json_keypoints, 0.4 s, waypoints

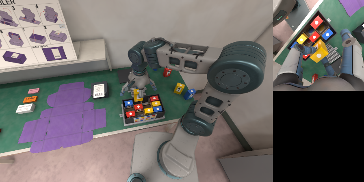R 368 199 210, 0 0 -100, 95 31 0, 27, tips 0 -23 156, 98 0 155, 0 23 157, -98 0 156. Base. Head 6 56. Camera 11 172 742, 56 6 -83, 11 -99 0
{"arm": {"points": [367.8, 199.2, 330.2, 345.2, 191.6, 210.2, 390.3, 206.1, 210.2], "thumb": [0.0, -23.2, 156.3], "index": [97.8, 0.0, 155.4], "middle": [0.0, 23.3, 156.6], "ring": [-97.5, 0.0, 155.8]}, "base": [0.0, 0.0, 0.000], "head": [0.113, 0.976]}

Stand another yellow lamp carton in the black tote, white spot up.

{"arm": {"points": [365.8, 203.6, 323.2, 350.2, 199.2, 203.2, 381.2, 209.0, 203.3], "thumb": [0.0, -13.8, 151.5], "index": [98.3, 0.0, 155.1], "middle": [0.0, 7.9, 148.6], "ring": [-97.2, 0.0, 156.0]}, "base": [0.0, 0.1, 0.000]}
